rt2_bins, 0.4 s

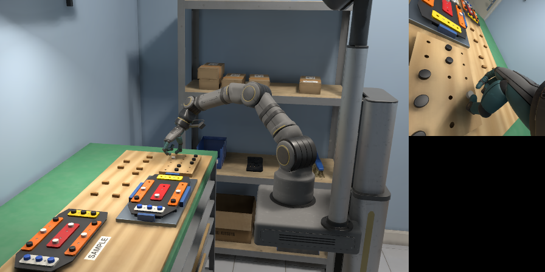R 523 -242 44, 0 0 -100, 71 70 0, 9, tips 14 24 90, 15 55 91, 5 37 62. Base. Camera 155 1283 608, 15 -94 -30, -99 -16 1

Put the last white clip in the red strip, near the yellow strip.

0 128 129 116 128 128 128 228 128 128 128 128 128 128 128 128 128 128 128 128
